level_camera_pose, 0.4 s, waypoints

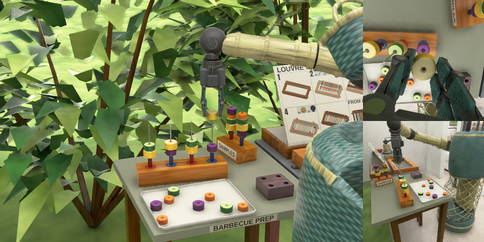R 95 650 1846, 0 100 0, 100 0 -5, 36. Camera 891, 0 35 94, 100 1 0
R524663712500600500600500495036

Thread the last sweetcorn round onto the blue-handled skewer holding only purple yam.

R524669711500600500600500494033
